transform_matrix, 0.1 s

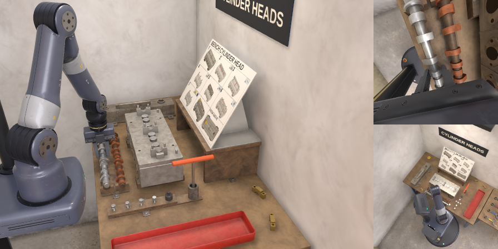R 245 238 26, -1 0 -100, 100 2 -1, 29. Base. Camera 284 -941 793, 22 84 -49, 97 -26 -1
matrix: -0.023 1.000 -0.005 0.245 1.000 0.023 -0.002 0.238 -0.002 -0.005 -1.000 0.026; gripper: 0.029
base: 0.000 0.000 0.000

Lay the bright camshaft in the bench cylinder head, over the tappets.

matrix: -0.023 1.000 -0.003 0.246 1.000 0.023 0.001 0.239 0.001 -0.003 -1.000 0.078; gripper: 0.010
